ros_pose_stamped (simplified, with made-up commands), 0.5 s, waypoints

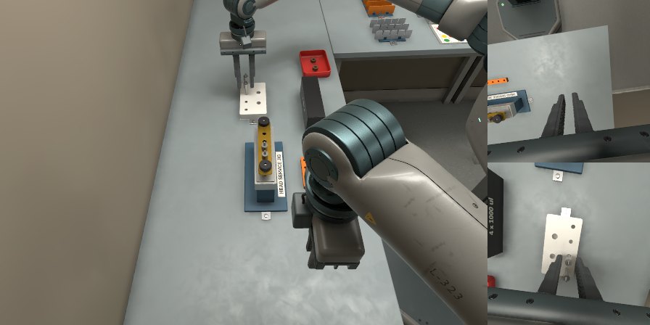R 687 -343 69, 0 0 -100, 100 0 0, 28. L 564 285 240, 0 0 -100, 0 100 0, 16. Base. Camera 647 477 729, 5 -61 -79, -100 -1 -5
right_pose: {position: {x: 0.6866, y: -0.3434, z: 0.0691}, orientation: {x: -0.708, y: -0.706, z: -0.001, w: 0.001}}
right_gripper: {position: 0.0285}
left_pose: {position: {x: 0.5640, y: 0.2850, z: 0.2402}, orientation: {x: 0.001, y: 1.000, z: -0.002, w: 0.001}}
left_gripper: {position: 0.0156}
base: {forward: 0.0000, left: 0.0000, turn_left: 0.000}

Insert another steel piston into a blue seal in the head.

right_pose: {position: {x: 0.6865, y: -0.3416, z: 0.0688}, orientation: {x: -0.708, y: -0.706, z: -0.001, w: 0.001}}
right_gripper: {position: 0.0004}
left_pose: {position: {x: 0.5642, y: 0.2848, z: 0.2401}, orientation: {x: 0.001, y: 1.000, z: -0.003, w: 0.001}}
base: {forward: -0.0001, left: -0.0001, turn_left: 0.000}
